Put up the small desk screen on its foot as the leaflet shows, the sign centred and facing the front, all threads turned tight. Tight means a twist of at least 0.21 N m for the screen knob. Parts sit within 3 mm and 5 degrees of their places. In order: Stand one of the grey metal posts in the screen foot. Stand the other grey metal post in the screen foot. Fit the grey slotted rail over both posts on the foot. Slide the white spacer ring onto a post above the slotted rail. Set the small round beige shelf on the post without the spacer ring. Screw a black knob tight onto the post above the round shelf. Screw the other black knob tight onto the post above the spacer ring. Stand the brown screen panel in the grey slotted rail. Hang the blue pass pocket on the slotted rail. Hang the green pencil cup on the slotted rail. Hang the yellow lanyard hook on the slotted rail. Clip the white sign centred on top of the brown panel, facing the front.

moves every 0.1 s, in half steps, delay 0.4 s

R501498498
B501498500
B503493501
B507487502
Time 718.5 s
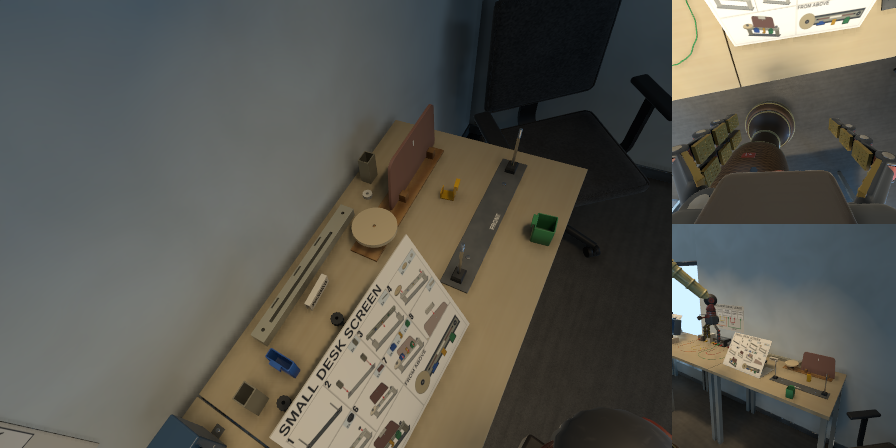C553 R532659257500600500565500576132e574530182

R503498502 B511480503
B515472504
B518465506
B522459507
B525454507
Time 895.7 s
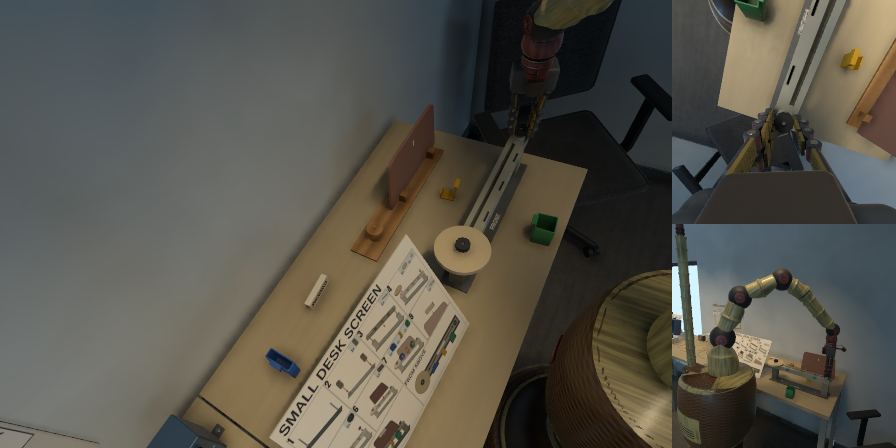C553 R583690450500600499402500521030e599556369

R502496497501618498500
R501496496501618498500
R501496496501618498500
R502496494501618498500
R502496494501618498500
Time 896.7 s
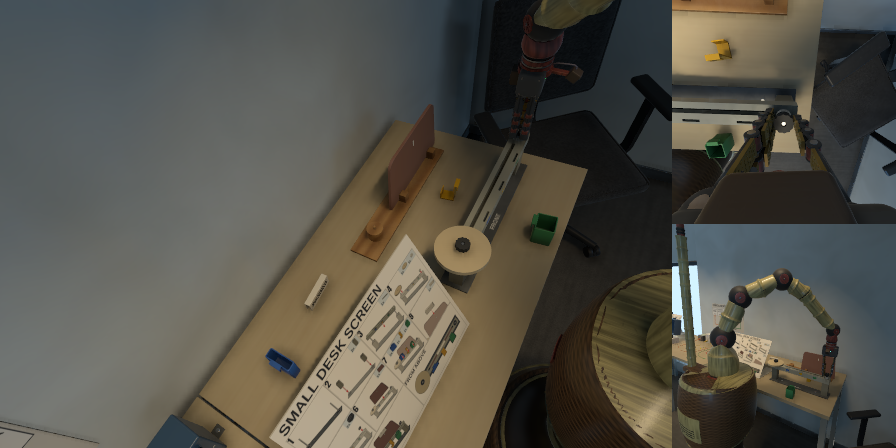C553 R583691450500600499555501584030e599556369

R499496494500618497500
R499496494500618497500
R499496494500618497500
R499496494500618497500
R499496494498618499500
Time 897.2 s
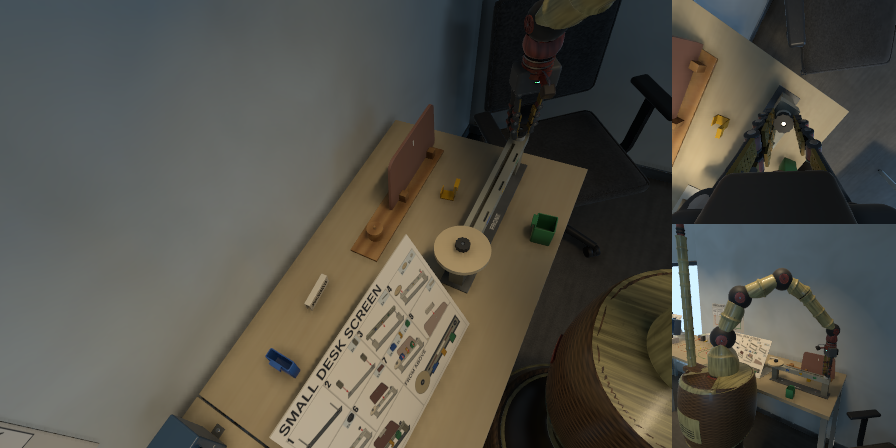C553 R584691450500600500600500496030e599556369

R499496494500618500500
R498496496500618500500
R498496496500616500500
R498496496500616500500
R498496496500618500500
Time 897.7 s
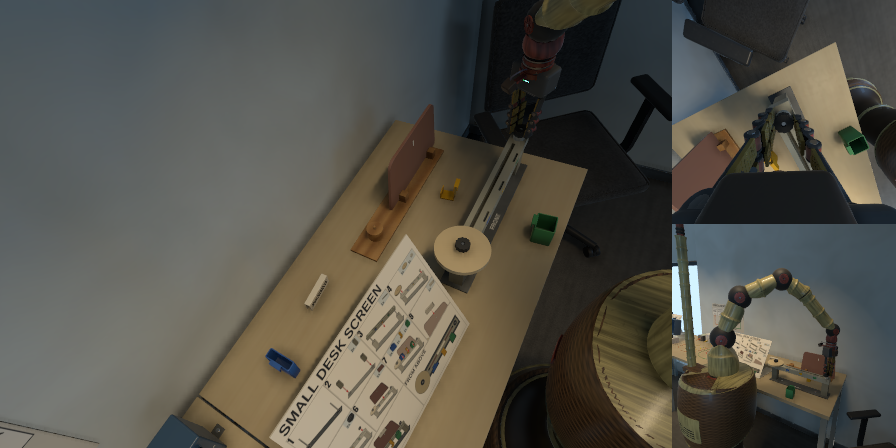C553 R584691450500600500557500418030e599556369

R500496497501618498500
R500496497501614498500
R500496497501596498500
R500496497500572500500
R500496497500540500500
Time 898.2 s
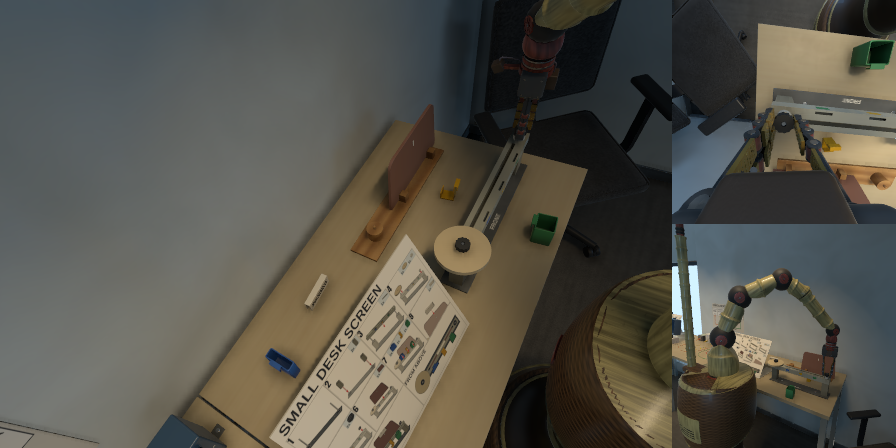C553 R584691450500600500451500413030e599556369

hold
hold
hold
R500496497500498500513
hold
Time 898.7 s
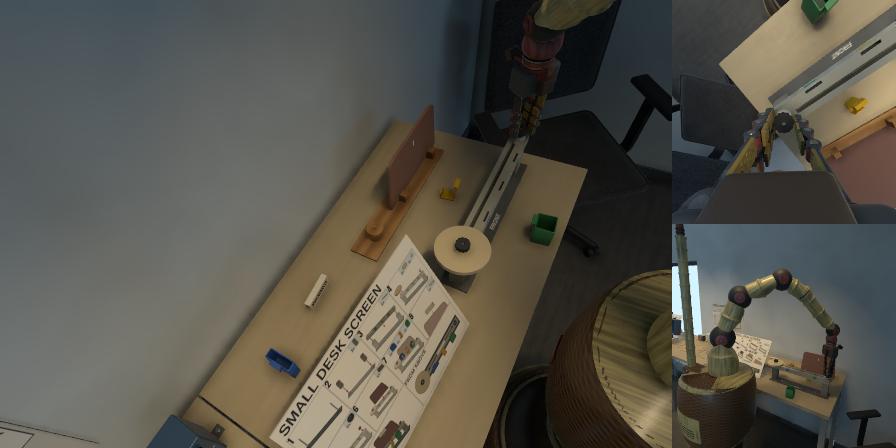C553 R583691450500600499409500459029e599556369

hold
R500496497500498500500
R501496498500494500500
R502496497500488500500
R502496497500470500500
R500496497500448500500
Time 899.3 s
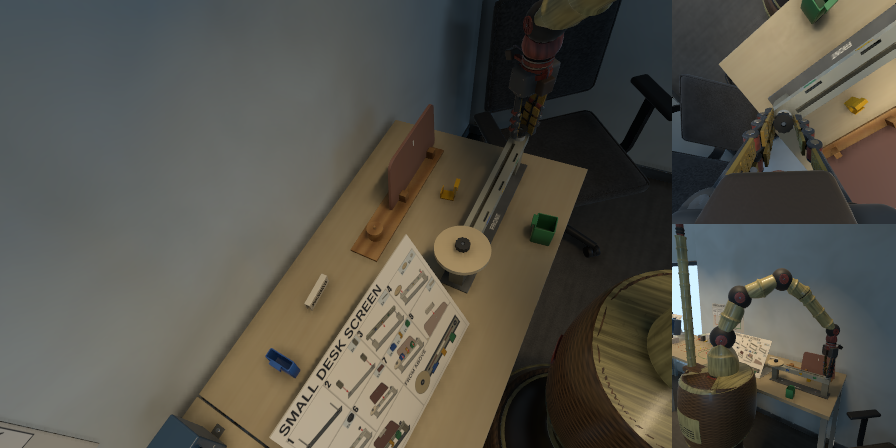C553 R583691450500600499409500458034e599556369

R500496497500420500500
R500496497500398500500
R502496497500386500500
R502496497500382500500
R502496497499382502500
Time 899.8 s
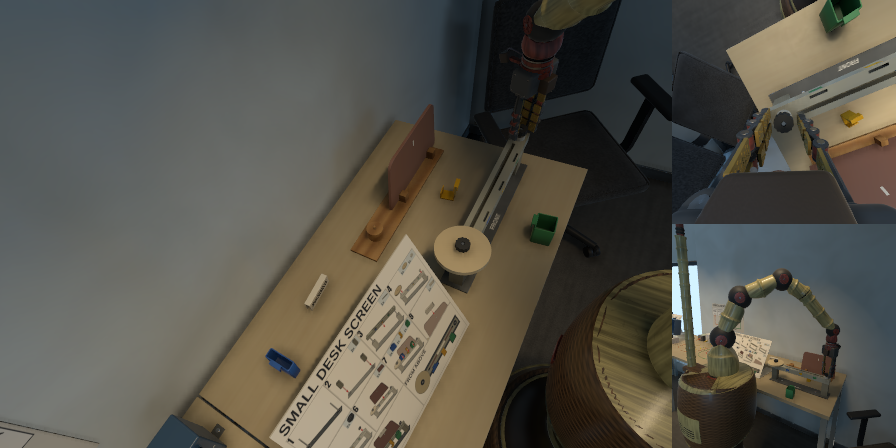C553 R583691450500600499424500436043e599556369

R500496497499382502500
R500498497499382502500
R500496497500382500500
R501496498500382500500
R501496498500384500500
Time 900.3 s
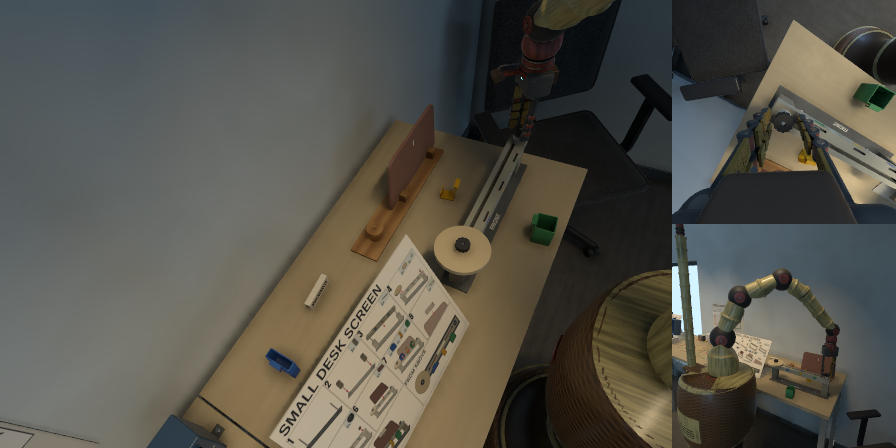C553 R584691450500600499512499401043e599556369

R501496496499384502500
R501496496499382502500
R501496498500382500500
R501496498500382500500
R500496497500382500500
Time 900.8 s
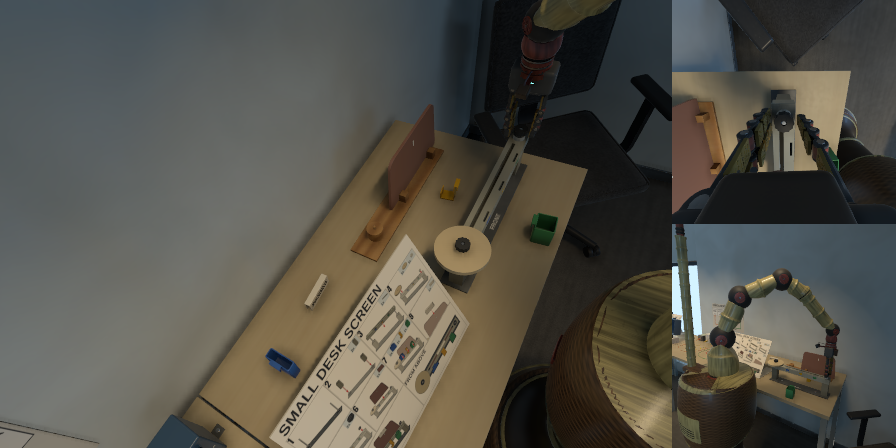C553 R583691450501600500587499450043e599556369

R500496497500382500500
R500496497500382500500
R501496496500386500500
R502496497499406502500
R502496497500430500500
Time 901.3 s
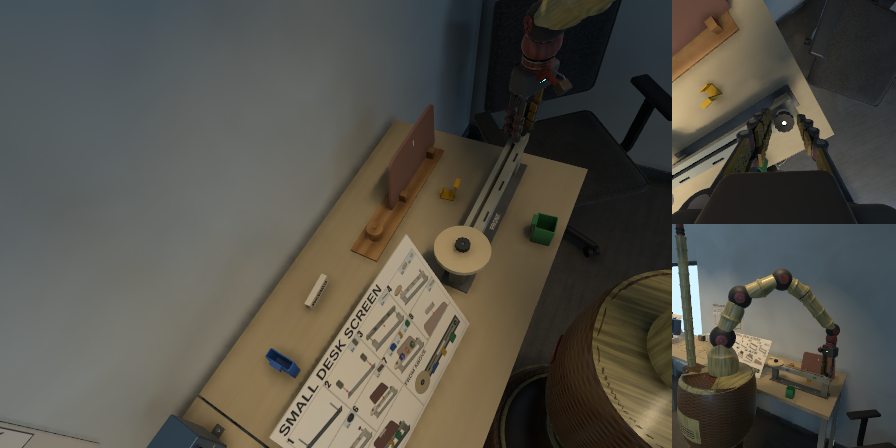C553 R583691450500600500582500557043e599556369

R501498498500460500500
hold
R500496497
hold
hold
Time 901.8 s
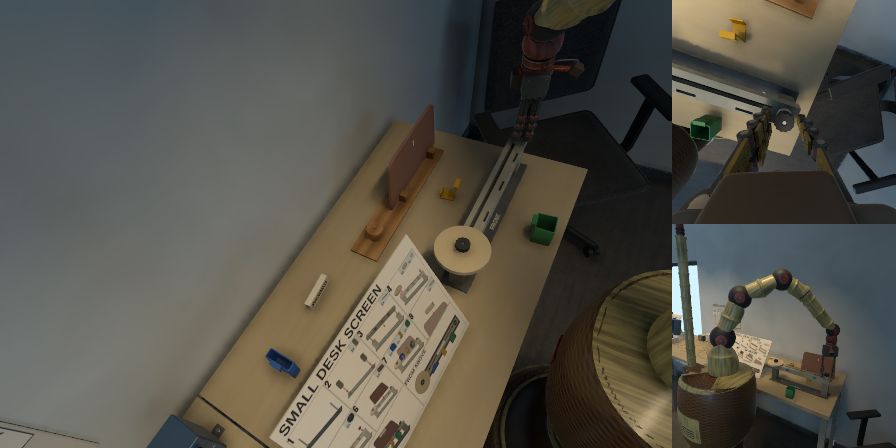C553 R584691450500600499519501598043e599556369

R500496497500502500477
hold
R500496497500502500500
R502496497500502500500
R502496497500506500500
R501496498500512500500
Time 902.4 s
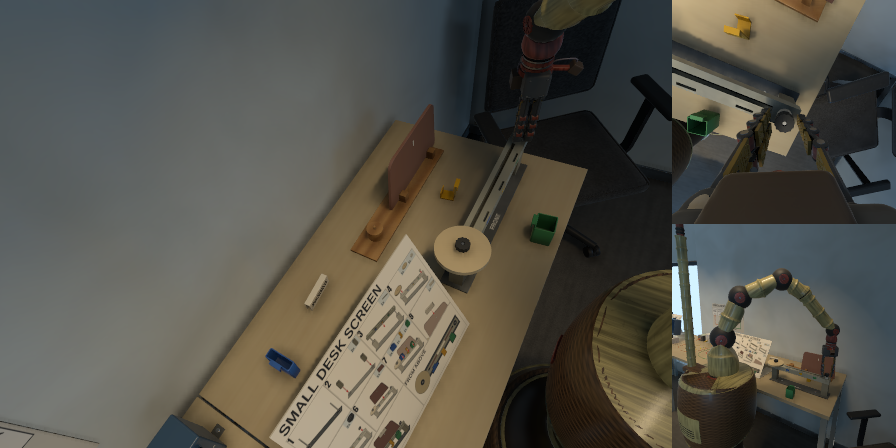C553 R583691450500600499513501599043e599556369

R501496496500524500500
R499496494500540500500
R499496494500562500500
R499496494501580498500
R499496494501590498500
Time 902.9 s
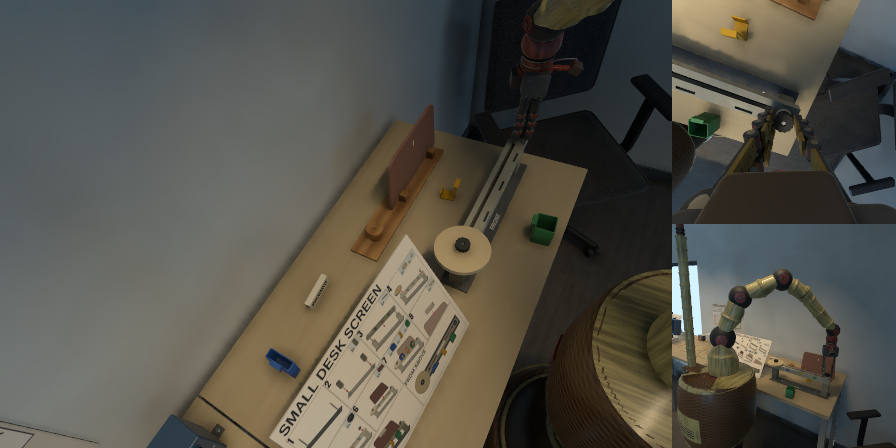C553 R584691450500600499517501598030e599556370

R499496494501592498500
R499496494501592498500
R499496494501590498500
R499496494501590498500
R499496494501592498500
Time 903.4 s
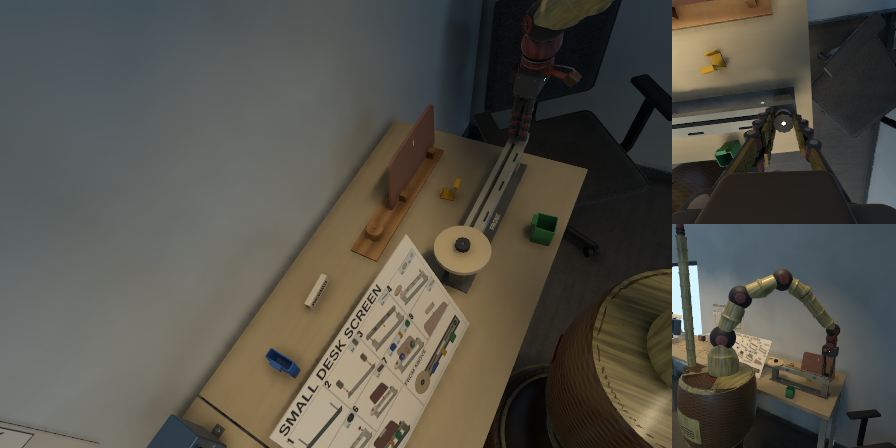C553 R584691450501600499566500575030e599556370

R501496496501592498500
R500496497501592498500
R500496497501590498500
R500496497501590498500
R500496497501592498500
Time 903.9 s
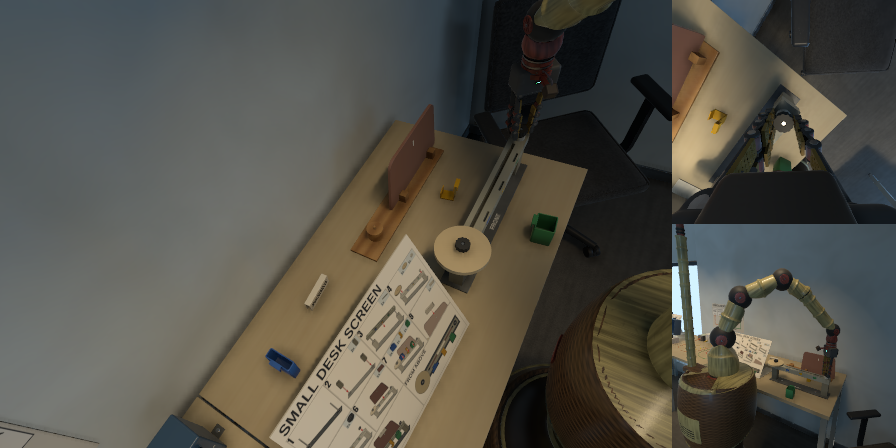C553 R584691450500600499599500514029e599556369

R500496497501592498500
R500496497501592498500
R500496497500588500500
R500496497500568500500
R500496497500546500500
